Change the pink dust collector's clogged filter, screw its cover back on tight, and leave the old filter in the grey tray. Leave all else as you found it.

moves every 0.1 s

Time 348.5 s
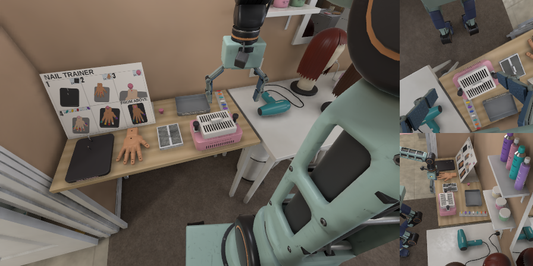C549 R527579357500600501400500495138e531500269

hold
B505500500
B518500500
B533500500
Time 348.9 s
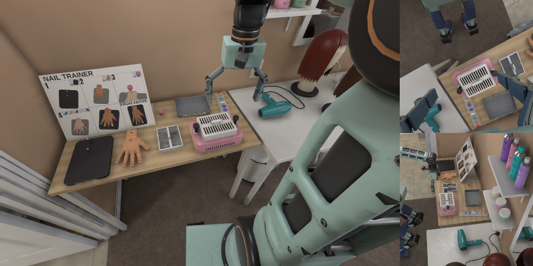C548 R527579357500600501400500495138e531500267

B540500500
B534500500
B518500500
hold
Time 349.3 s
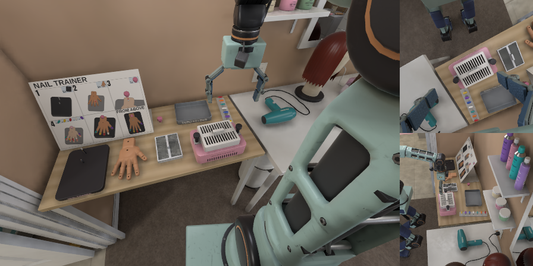C549 R527579357500600500400500495138e531500269

hold
hold
hold
hold
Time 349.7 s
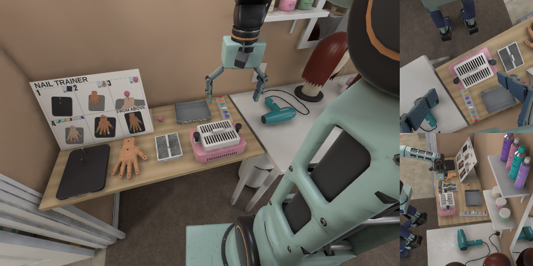C549 R527579357500600501400500495138e531500269

R506502505500521500460
R511505510500541500460
R513508513500548500460
R513510512500549499460
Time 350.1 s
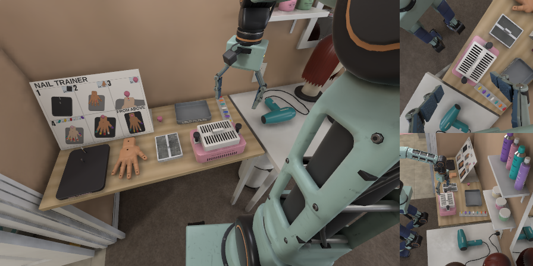C549 R531581361500600501414500551108e531501273

R513513511500549499460
R512515511500549500460
R511515510501548500460
R510516508501549499470
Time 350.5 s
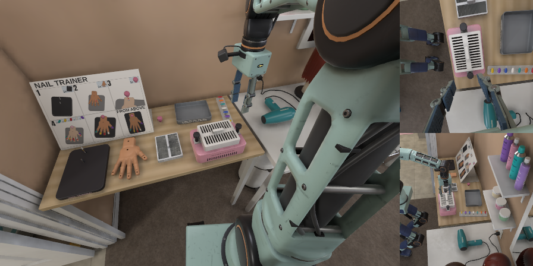C549 R537588365500600500471500596050e531502279

R508518507500549499500
R508519507500549500500
R507519507501549500500
R507519505501549499500
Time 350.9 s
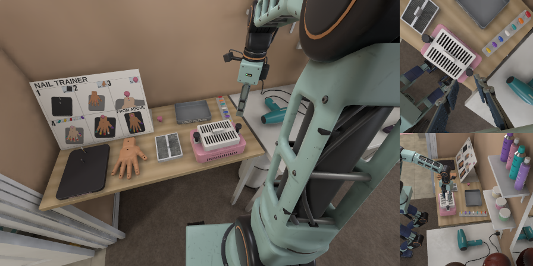C549 R540596368500600500543500590042e531503284

R505520505500549499500
R504520504500550500500
R503521503501550500500
R502519502501546499500
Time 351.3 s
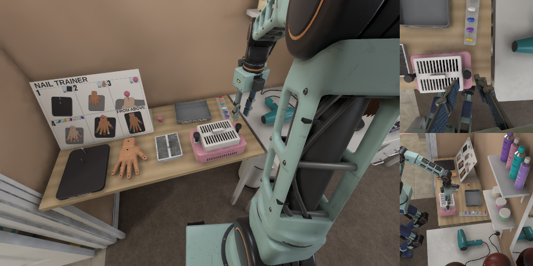C549 R542605370500600500593500537042e530504288

R501514501500534499500
R501508500500521500500
R500505500501515500500
R500504500501514500500
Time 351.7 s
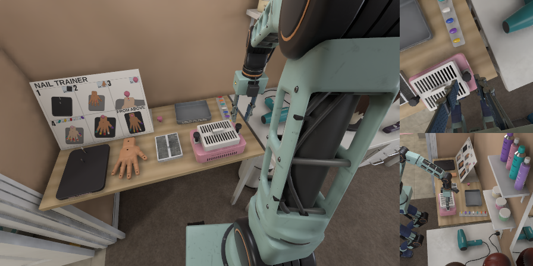C549 R542609370500600500600500505042e529505290

R500505500500514500500e494501503
R500506500499514500500e482503506
R500505500500513500500e473505506
Re480503503
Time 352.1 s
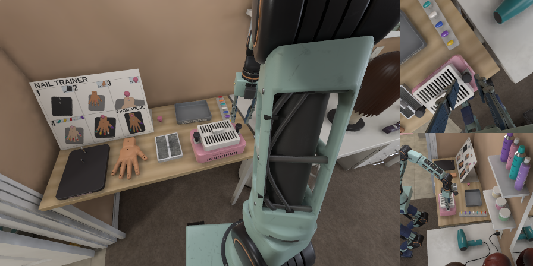C549 R542611370500600500599500486042e522506292

R500500500500502499500
hold
hold
R501508500500499500500
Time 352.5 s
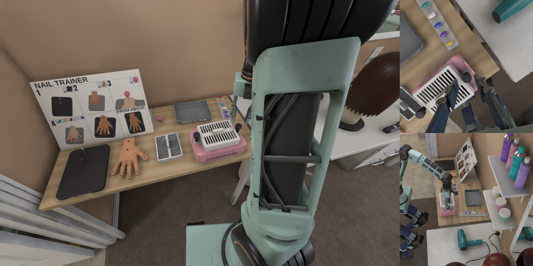C548 R542611370500600500599500485042e520507292

R502516499500497500500
R501519499500497500500
R500516499501497500500
R500509500
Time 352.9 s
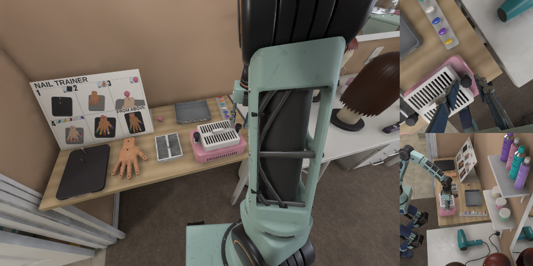C549 R542619370500600500599500489042e520508295

hold
hold
R500500500500500500479
hold
hold
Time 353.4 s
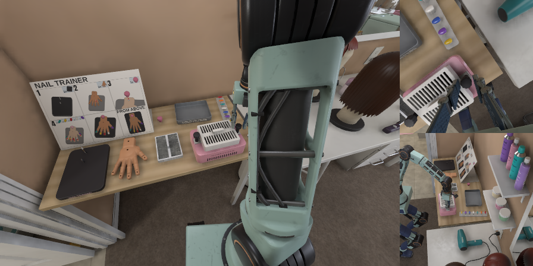C549 R542619370500600500599500489029e520508295

hold
hold
hold
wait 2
R500500500500483500500
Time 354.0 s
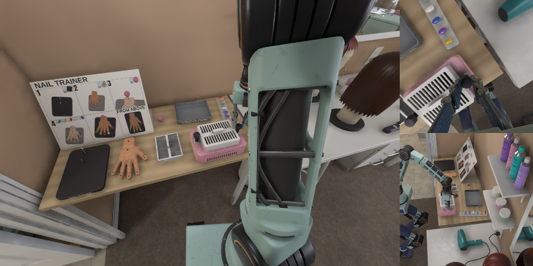C549 R542619370500600500600500492025e520508295

R500500500500466500500
R501500500500454501500
R501500500499447501500
R501500500499444501500
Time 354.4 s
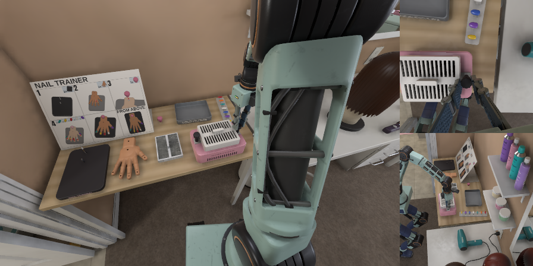C549 R542619370500600500580500560025e523507295

R501500500500444501500
R501500500500444501500
R501500500500444500500
R501500500500444500500
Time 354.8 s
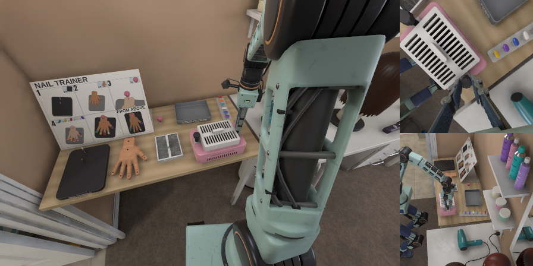C549 R542619370500600500508500600025e527507294

R501500500500444500500
R501500500500443501500
R501500500500443501500
R501500501500443500500
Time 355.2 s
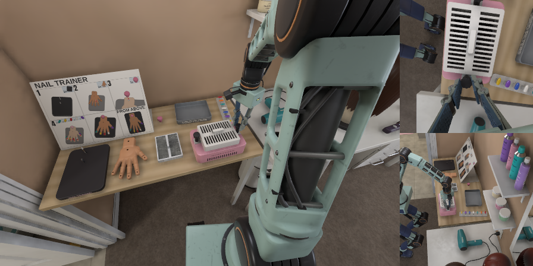C549 R542619370500600500430500572025e530506294

R501500501500443500500
R501499501500444500500
R501499501500444501500
R501499501500443501500
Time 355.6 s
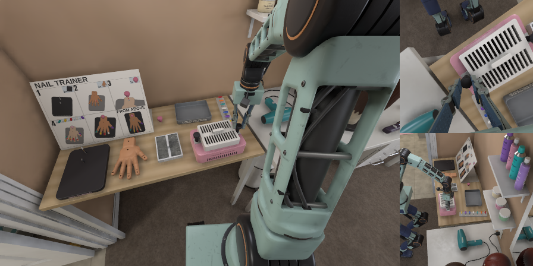C549 R542619370500600500400500495025e533506294

R500499501500443501500
R500499501501443501500
R500499501501443501500
R500499501500444501500
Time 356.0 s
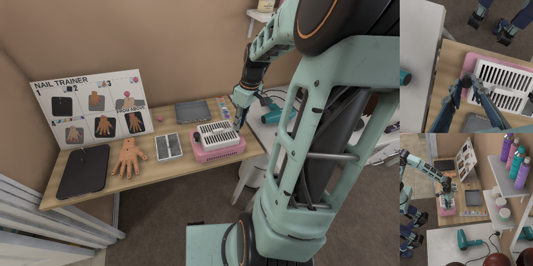C549 R542619370500600500438500422025e535506293

R500499501500444500500
R500499501500443500500
R500499501500444501500
R500499500500443501500
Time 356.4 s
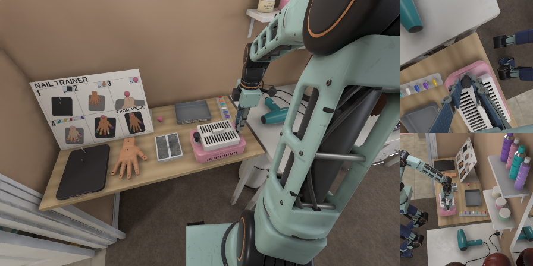C549 R542619370500600500518500402025e538506293

R500499500500444501500
R500499500500443500500
R500499500500443500500
R500499500500444501500
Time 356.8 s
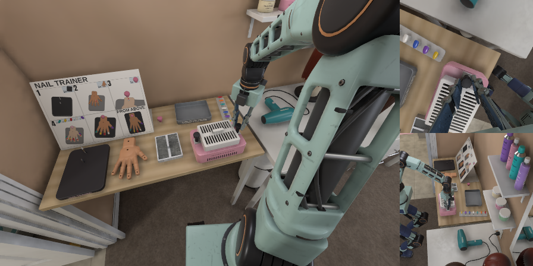C549 R542619370501600500586499449025e541507293

R500499500500447501500
R500500500500460501500e515502498
R500500500500474501500e528505498
R500499500501483501510e535507498
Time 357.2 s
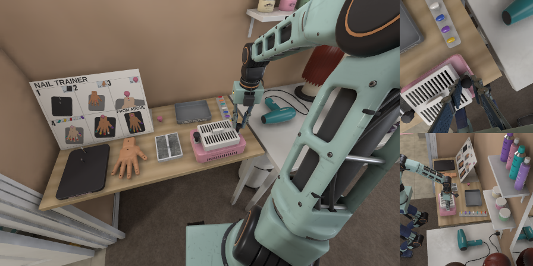C549 R542619370501600500600499500025e548508293

R500499500501491501500
R500499500500497501500
hold
hold
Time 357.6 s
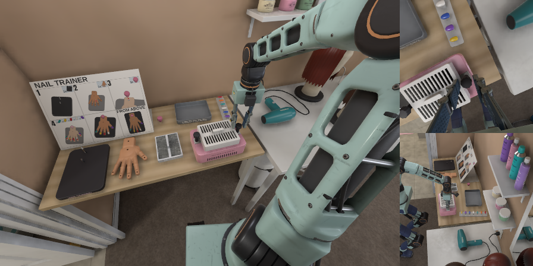C549 R542618370500600500600500505036e553509292

R500500500
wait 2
R500500500500516500500
R500500500500534500500
R500500500500546500500
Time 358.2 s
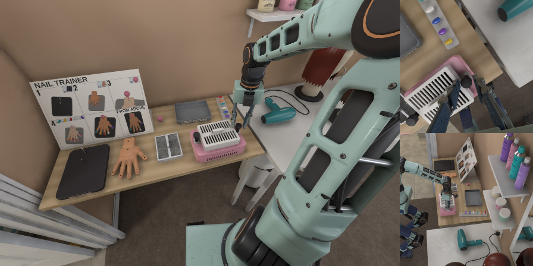C549 R542618370500600500598500481036e552508292

R500500500500553500500
R500500500500556499500
R500500500500557499500
R500500500500556500500
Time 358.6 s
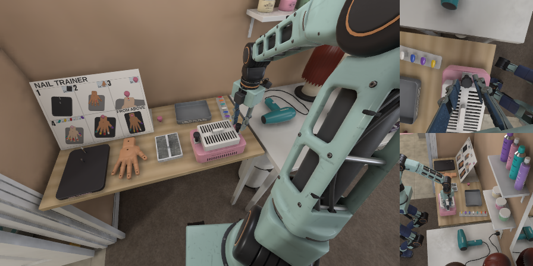C549 R542618370500600500553500415036e547507292

R500500500500557500500
R500500500499557500500
R500500500499556499500e496499501
R500500500500556499500
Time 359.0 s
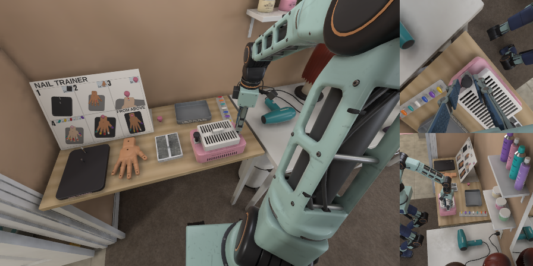C549 R542618370500600500471500404036e544507293

R500500500500556500500
R500500500500557500500
R500500500500557500500
R499500500500556499500
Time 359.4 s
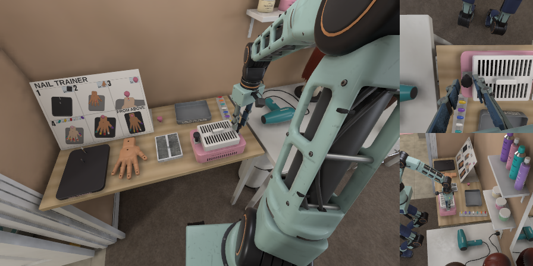C549 R542618370500600500409500459036e541506293

R500500499500556499500
R500500500500557500500
R500500500500556500500
R500500500500556500500
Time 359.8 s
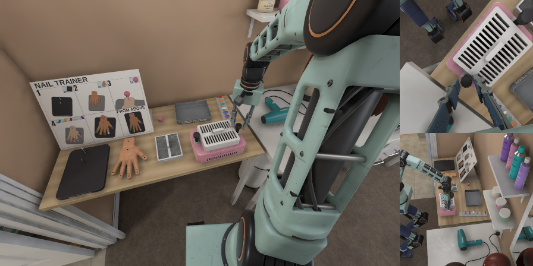C549 R542618370500600500409500541036e538506293

R500500500500556500500
R500500500500556500500
R500500500500557500500
R500500500500556499500
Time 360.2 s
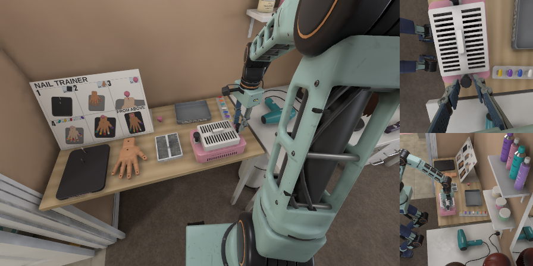C549 R542618370500600500471500596036e535506293

R500500500500556499500
R500500500500556500500
R500500500500557500500
R500500500500557500500
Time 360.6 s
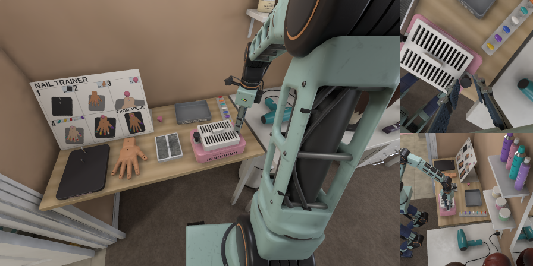C549 R542618370500600500553500585036e532506294

R500500500500556500500e497500500
R500500499500556500500
R500500500500554499500
R499500500500538499500
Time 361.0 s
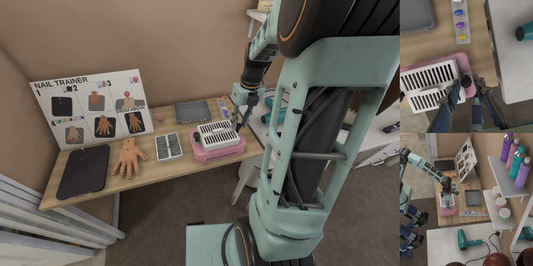C549 R542618370500600500598500518036e530506294

R500501500500523500500
R501501500499516500500e490502503
R500500500499511500486e484502503
R499500500500505500500
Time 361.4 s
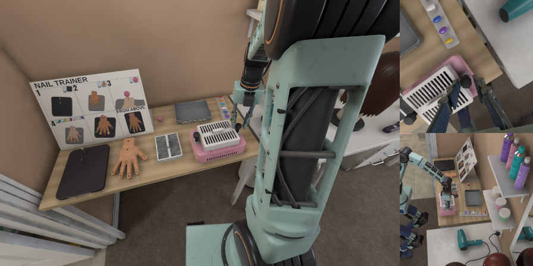C549 R542618370500600500600500490035e526507294

hold
hold
hold
hold
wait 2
